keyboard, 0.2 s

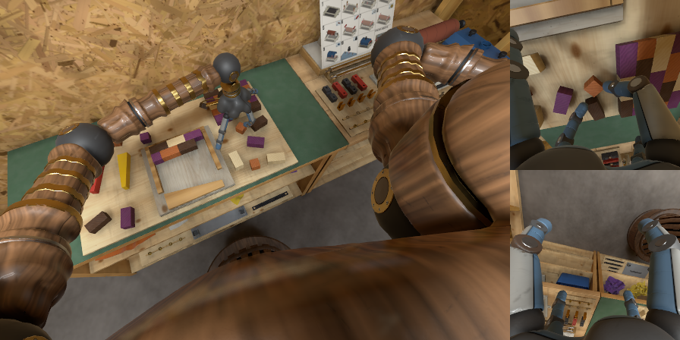R 678 608 244, 0 100 0, -100 0 10, 195, tips 0 -110 179, 109 0 179, 0 109 179, -109 0 179. L -70 745 569, 5 99 10, -87 -1 50, 48, tips 0 34 179, 146 0 157, 0 -34 179, -146 0 157. Base. Camera 836, 0 91 42, 100 0 0

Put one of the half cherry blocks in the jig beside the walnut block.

L> d6 f18 w3 q1 x1
